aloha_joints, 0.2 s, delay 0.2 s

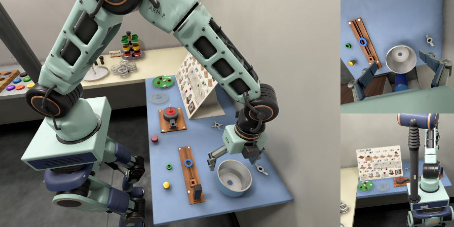R joints 12 42 -10 92 9 47 -116, 540 -172 910, 0 0 -100, 100 1 0, 133. Torso joints 388. Base. Camera 320 -415 1435, 6 71 -70, 99 -14 -5
[0.202, 0.733, -0.175, 1.614, 0.165, 0.815, -2.024, 0.96, 0.388, 0.000, 0.000, 0.000]

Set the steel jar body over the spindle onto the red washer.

[0.239, 0.791, -0.167, 1.561, 0.166, 0.801, -2.049, 0.96, 0.388, 0.000, 0.000, 0.000]
